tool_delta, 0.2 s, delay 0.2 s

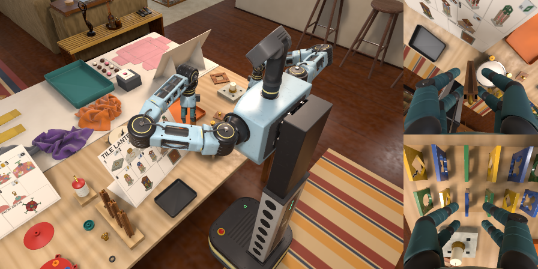R 291 1050 1298, 0 100 1, -67 0 -74, 40, tips 19 -28 131, 19 28 131, -19 28 131, -19 -28 131. L -64 859 928, -1 100 -1, 7 1 100, 36, tips 19 26 131, 19 -26 131, -19 -16 130, -19 15 130. Base. Camera 1157, -1 72 69, 100 1 0

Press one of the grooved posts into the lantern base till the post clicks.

R500500500500500500499t500500500i500500500m500500500r500499500 L472530500499499493500t500500500i500500500m500516493r500484493 B500500500
